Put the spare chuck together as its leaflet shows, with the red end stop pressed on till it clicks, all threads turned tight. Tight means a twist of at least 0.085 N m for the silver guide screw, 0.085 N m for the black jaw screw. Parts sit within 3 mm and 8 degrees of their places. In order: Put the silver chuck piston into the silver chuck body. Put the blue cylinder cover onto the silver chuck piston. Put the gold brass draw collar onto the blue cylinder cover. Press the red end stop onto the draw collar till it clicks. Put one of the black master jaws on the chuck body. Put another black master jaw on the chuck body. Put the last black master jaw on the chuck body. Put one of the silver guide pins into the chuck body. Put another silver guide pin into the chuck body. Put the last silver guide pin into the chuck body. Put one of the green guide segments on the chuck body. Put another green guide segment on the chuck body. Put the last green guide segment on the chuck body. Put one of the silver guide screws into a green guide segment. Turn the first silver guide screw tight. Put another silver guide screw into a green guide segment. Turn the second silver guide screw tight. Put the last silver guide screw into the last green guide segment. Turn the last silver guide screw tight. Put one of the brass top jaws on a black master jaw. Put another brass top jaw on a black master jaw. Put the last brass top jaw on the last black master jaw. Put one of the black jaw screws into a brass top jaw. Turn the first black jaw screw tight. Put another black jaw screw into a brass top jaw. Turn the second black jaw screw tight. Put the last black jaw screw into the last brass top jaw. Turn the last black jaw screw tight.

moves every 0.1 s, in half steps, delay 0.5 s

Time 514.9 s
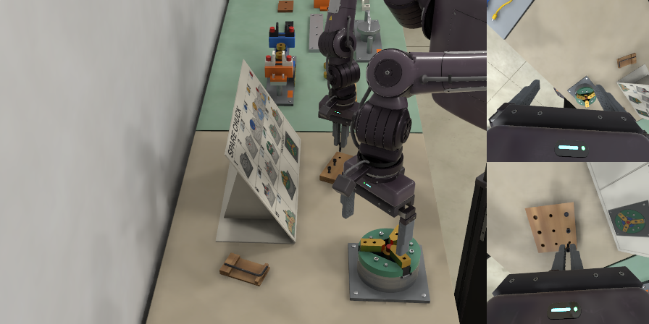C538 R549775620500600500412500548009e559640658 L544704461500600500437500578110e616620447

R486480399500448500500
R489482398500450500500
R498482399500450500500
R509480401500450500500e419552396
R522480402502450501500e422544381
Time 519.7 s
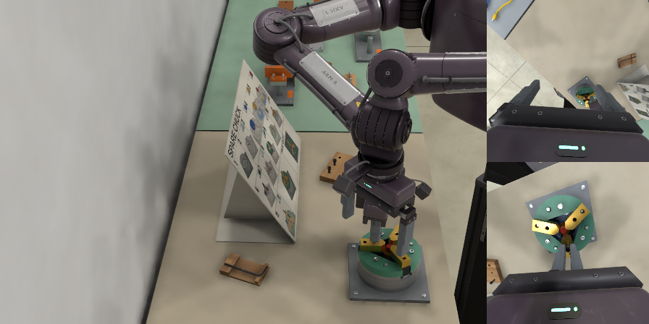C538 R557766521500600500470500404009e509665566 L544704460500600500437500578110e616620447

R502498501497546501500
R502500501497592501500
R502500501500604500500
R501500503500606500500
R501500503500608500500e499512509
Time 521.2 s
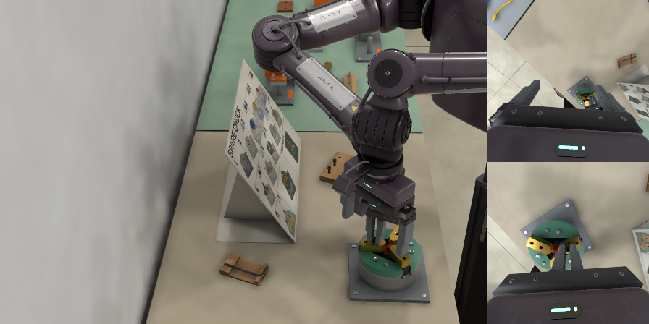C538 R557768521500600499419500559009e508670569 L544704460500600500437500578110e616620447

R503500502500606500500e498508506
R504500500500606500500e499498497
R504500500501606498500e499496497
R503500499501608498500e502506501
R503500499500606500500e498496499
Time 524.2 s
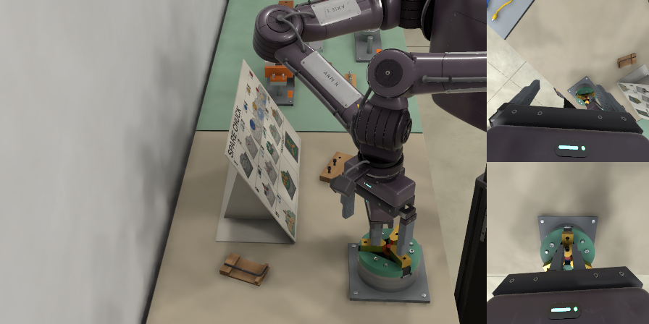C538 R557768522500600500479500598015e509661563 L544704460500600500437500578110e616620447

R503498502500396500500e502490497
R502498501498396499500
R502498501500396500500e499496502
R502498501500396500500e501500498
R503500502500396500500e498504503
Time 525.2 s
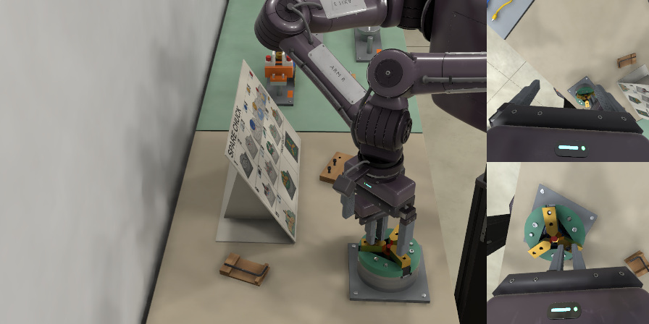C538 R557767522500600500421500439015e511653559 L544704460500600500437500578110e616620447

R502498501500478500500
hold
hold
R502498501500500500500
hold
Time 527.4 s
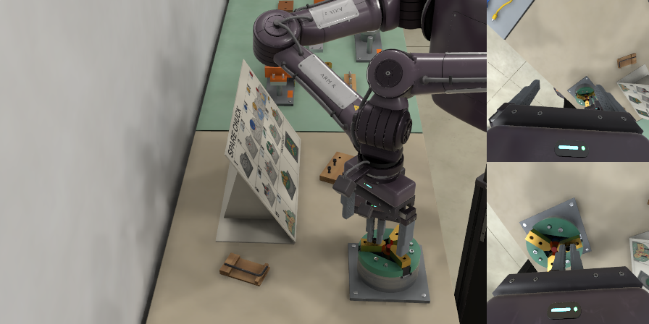C538 R557768522500600500416500554009e508668567 L544704460500600500437500578110e616620447

R501498503500602500500e499492497
R502498501500602500500e501500498
R502498501502602501500e499494494
R502498501500602500500
R502498501500602500500e500506504
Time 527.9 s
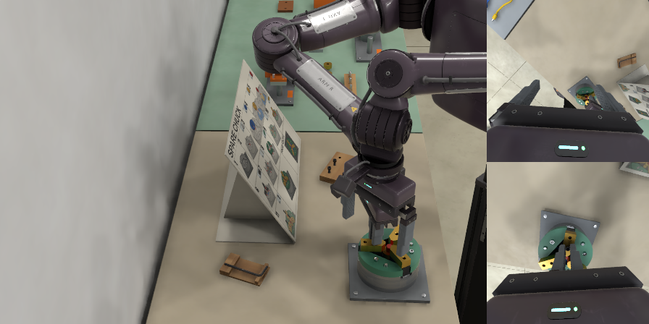C538 R557768521500600500490500600009e508672570 L544704460500600500437500578110e616620447

R502498504500604500500e499494497
R502498504500602500500
R502498504500602500500e500506504
R502498504501602498500e500490496
R503498502501596498510
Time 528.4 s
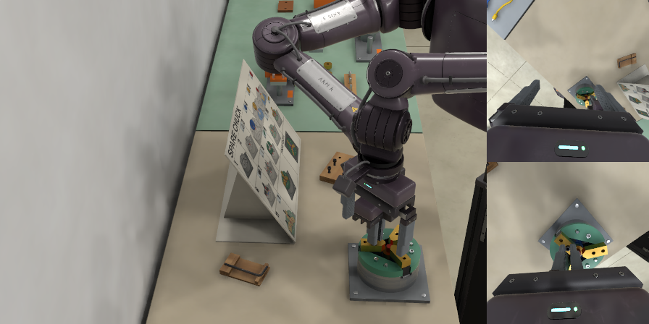C538 R557768521500600500584500555009e508672569 L544704460500600500437500578110e616620447

R503498502500560500506
R503498502500522500500
hold
R502498501500492500500
R502500501500456500500e499486494
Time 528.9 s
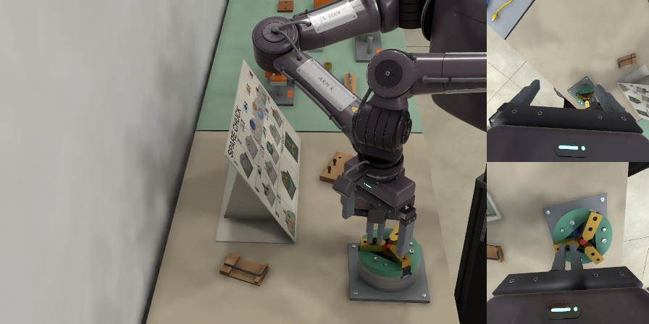C538 R557768521500600500592500462009e508672569 L544704460500600500437500578110e616620447

R502500501500416500500
R500498500500398500500
R502498501500396500500e500476488
R502498501500396500500
R502498501500396500500
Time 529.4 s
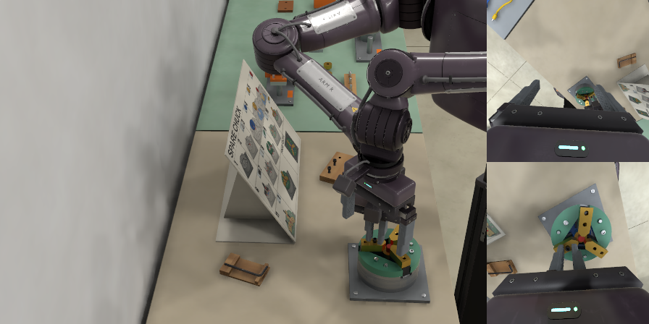C538 R557768522500600500594500466015e508671569 L544704460500600500437500578110e616620447

R502500501500396500500e502474485
R502498501500396500500
R502498501499396502500
R502498501500396500500e504476486
R502500501500396500500
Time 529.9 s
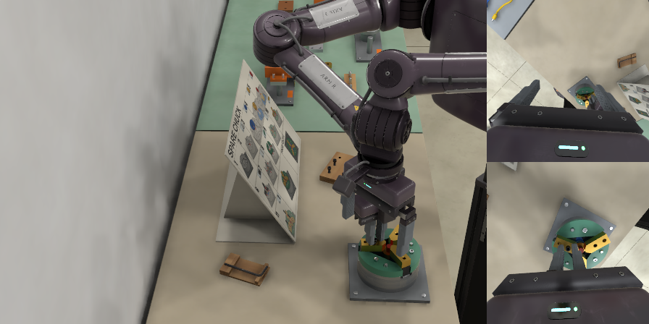C538 R557768522500600500579500561015e509665566 L544704460500600500437500578110e616620447

R502498501500396500500e506474487
R503498502500396500500e507470481
R502498501500396500500
R502500501498398499500e502492497
R502502501500396500500
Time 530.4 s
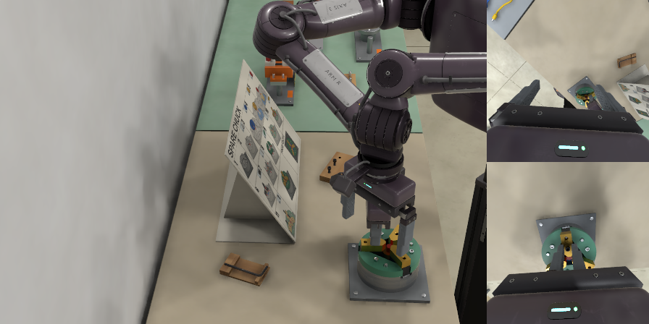C538 R557768522500600500491500600015e510658562 L544704460500600500437500578110e616620447

R499498502500396500500e499506502
R502496501500396500500
R503500502498396499500e500502500
R502500501500396500500e499504502
R501498503500396500500e499506502
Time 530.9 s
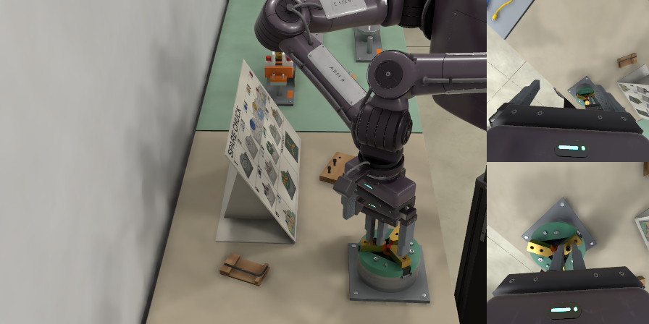C538 R557768522500600500411500546015e512653558 L544704460500600500437500578110e616620447

R502498501500396500500e499502502
R502500501500398500500
R502500501500396500500e500496500
R502498501500396500500e498502503
R501498503500402500485e497508508
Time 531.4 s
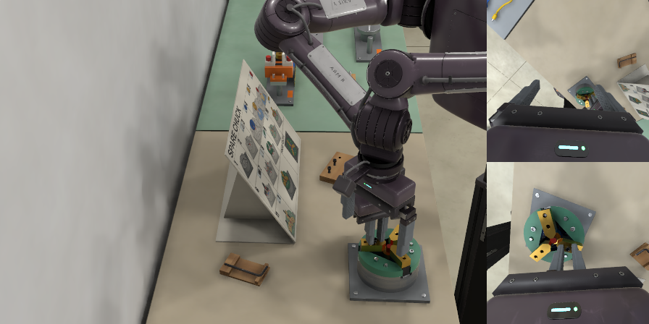C538 R557768522500600500414500449015e511654559 L544704460500600500437500578110e616619447

R501498503500438500500
R502498501500478500500
R503498499500496500500
hold
hold
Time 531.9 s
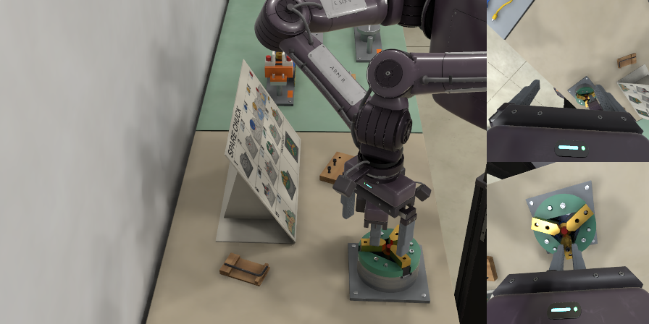C538 R557768522500600500495500400015e511654559 L544704460500600500437500578110e616620447

hold
hold
hold
R503500502498544499500
R502500501498590499500
R502500501500604500500
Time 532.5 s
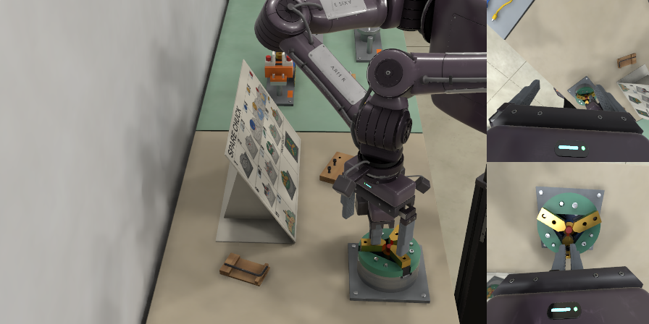C538 R557768522500600500505500400009e511653558 L544704460500600500437500578110e617621447

R502500501500604500500
R502500501500602500500
R502500501500604500500e494520513
R502500501500604500500
R500500500500604500500
R502500501500604500500
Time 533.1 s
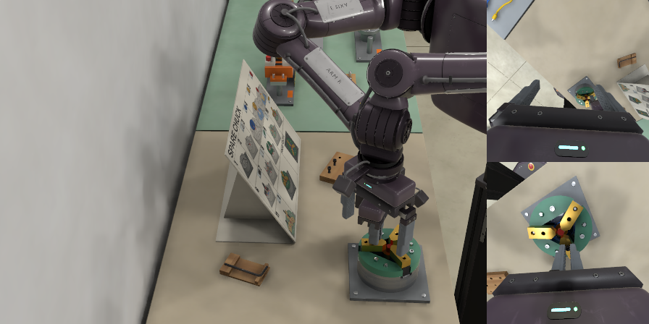C538 R557768522500600500436500423009e509660563 L544704460500600500437500578110e617621447

R501500503500604500500
R501500503500604500500
R501500503502604501500e501520506
R502500501500604500500
R502500501500604500500e501514506
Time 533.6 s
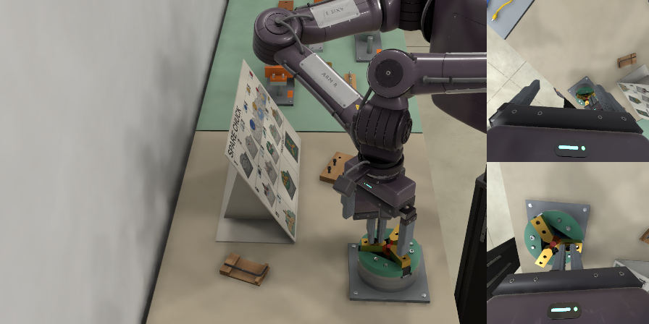C538 R557768521500600500401500513009e508666566 L544704460500600500437500578110e617621447

R502500501500604500500e500494496
R502500501500604500500
R502500501500604500500e500508504
R502500501500604500500e500494496
R501500503500604500500
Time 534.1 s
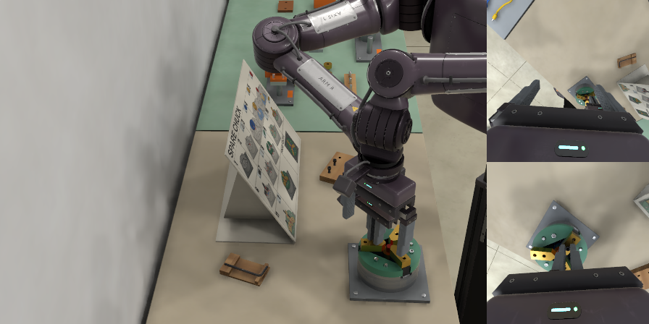C538 R557768522500600500458500591009e508672569 L544704460500600500437500578110e617621447

R501500503500604500500e501506503
R501500503500604500500e499494497
R502500501500604500500
R502500501500604500500e501502498
R502500504500604500500e499494497
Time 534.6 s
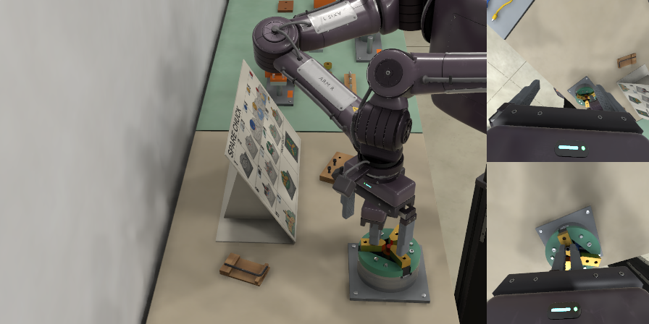C538 R557768521500600500546500589009e508671569 L544704460500600500437500578110e617621447

R502500504500604500500
R503500502500596500510e500516507
R503500502501562498506
R503500502501524498500
hold
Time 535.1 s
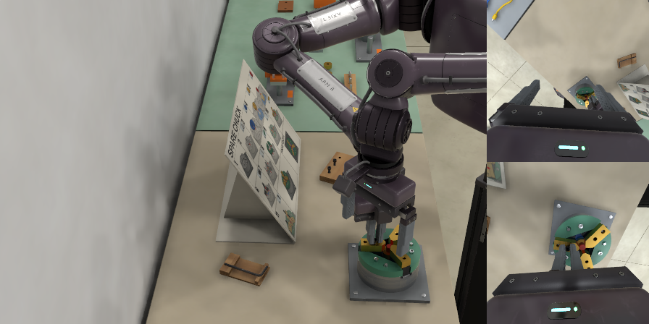C538 R557768521500600500600500499009e508671569 L544704460500600500437500578110e617621447

R501502503500492500500
R500500500499454502500
R502498501499416502500e499480490
R502498501500398500500
R503498499500396500500
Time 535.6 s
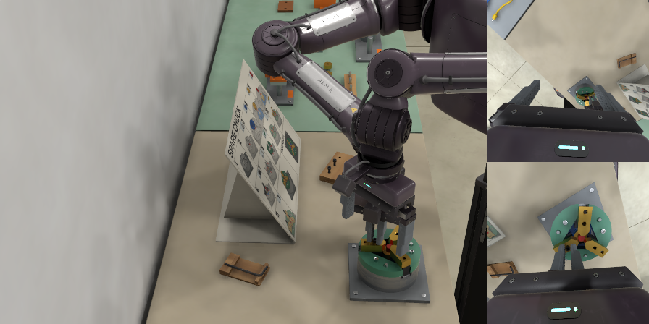C538 R557768522500600500588500452015e508674570 L544704460500600500437500578110e617621447

R503498499500396500500e501476487
R503498502500396500500
R502500501500396500500
R502500501500396500500e502472485
R502498501500396500500
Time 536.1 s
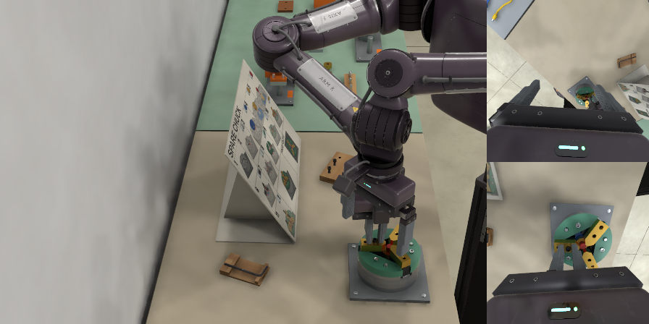C538 R557768522500600500597500524015e508670568 L544704460500600500437500578110e617621447

R502498501500396500500
R502498501500396500500
R502498501499398502500e506474483
R502498501500396500500
R502500501500396500500
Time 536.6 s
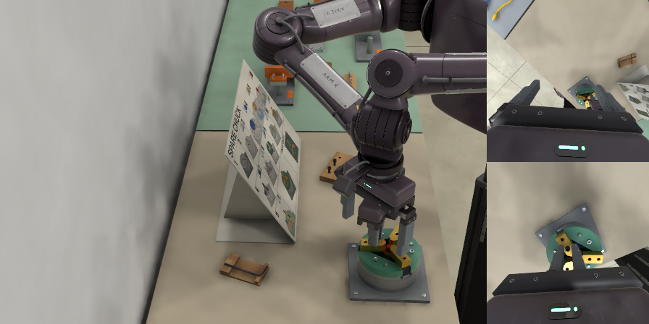C538 R557768522500600500531500595015e509662564 L544704460500600500437500578110e617621447

R502500501500396500500e509472482
R502498501500396500500e503490495
R502498501500396500500
R502498504500396500500e500498500
R502498501498396499500e498498503
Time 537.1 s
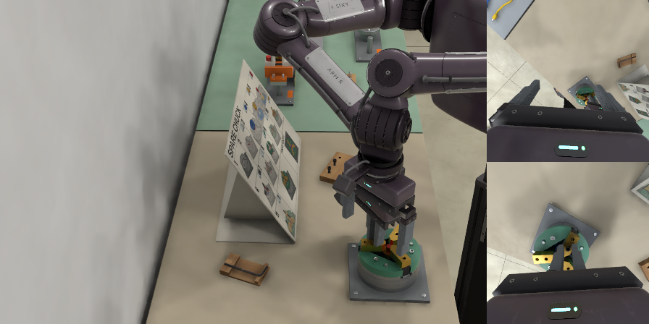C538 R557768522500600500436500577015e511656560 L544704460500600500437500578110e616620447

R502502501500396500500e500500500
R501500503500396500500e499500502
R502498501500398500500e499498502
R502498501500396500500e499502502
R502500504500396500500
